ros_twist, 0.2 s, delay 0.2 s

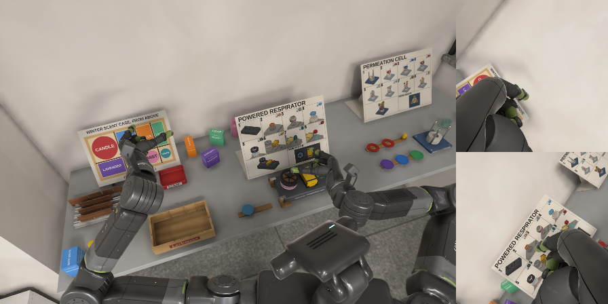R 418 14 381, 52 83 -21, 83 -55 -13, 72, tips 15 -12 123, 15 106 124, 6 44 74, -10 40 66, -22 39 60. L 355 444 555, 96 -25 -13, -24 -97 5, 72, tips 15 12 123, 15 -106 124, 6 -44 74, -10 -40 67, -22 -39 60. Base. Camera -163 139 1053, 66 13 -74, 10 -99 -8

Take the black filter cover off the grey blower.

right_twist: {linear: {x: 0.000, y: 0.000, z: 0.000}, angular: {x: 0.00, y: 0.00, z: 0.00}}
right_gripper: {position: 0.072}
right_thumb: {thumb_x: 0.000, thumb_y: 0.000, thumb_z: 0.000}
right_index: {index_x: 0.000, index_y: 0.000, index_z: 0.000}
right_middle: {middle_x: 0.000, middle_y: 0.000, middle_z: 0.000}
right_ring: {ring_x: 0.000, ring_y: 0.000, ring_z: 0.000}
right_little: {little_x: 0.000, little_y: 0.000, little_z: 0.000}
left_twist: {linear: {x: 0.077, y: -0.002, z: -0.130}, angular: {x: -0.03, y: 0.26, z: -0.04}}
left_gripper: {position: 0.072}
left_thumb: {thumb_x: 0.000, thumb_y: 0.000, thumb_z: 0.000}
left_index: {index_x: 0.000, index_y: 0.000, index_z: 0.000}
left_middle: {middle_x: 0.000, middle_y: 0.000, middle_z: 0.000}
left_ring: {ring_x: 0.000, ring_y: 0.000, ring_z: 0.000}
left_little: {little_x: 0.000, little_y: 0.000, little_z: 0.000}
cmd_vel: {linear: {x: 0.000, y: 0.000}, angular: {z: 0.00}}
